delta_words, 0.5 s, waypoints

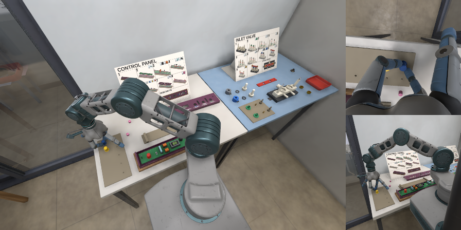R -376 728 383, 0 100 0, 26 0 97, 14, tips 0 -17 157, 116 0 145, 0 16 157, -115 0 145. Base. Head -23 52. Camera 761, 0 79 61, 100 0 0

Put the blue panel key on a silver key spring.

R right 8 up 14 away 1 tipaway 0 close 13t500507497i489500508m500489495r510500507 B500500500 E501500
